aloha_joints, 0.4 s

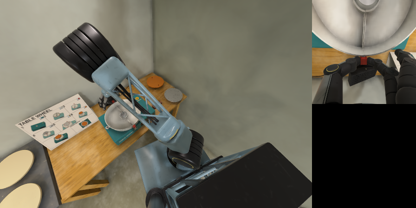R joints -43 42 -26 100 34 44 -113, 682 302 890, -1 11 -99, -34 93 10, 12, tips 0 -20 174, 30 95 176, 0 16 176, -30 95 176. Torso joints 484. Camera 7 175 1625, 54 -23 -81, -40 -92 0
[-0.746, 0.729, -0.460, 1.750, 0.593, 0.776, -1.964, 0.08, 0.000, -0.020, 0.174, 0.030, 0.095, 0.176, 0.000, 0.016, 0.176, -0.030, 0.095, 0.176, 0.484]

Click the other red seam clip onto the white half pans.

[-0.749, 0.718, -0.465, 1.742, 0.581, 0.793, -1.952, 0.00, 0.000, -0.001, 0.166, 0.030, 0.094, 0.176, 0.000, -0.015, 0.161, -0.030, 0.095, 0.176, 0.484]
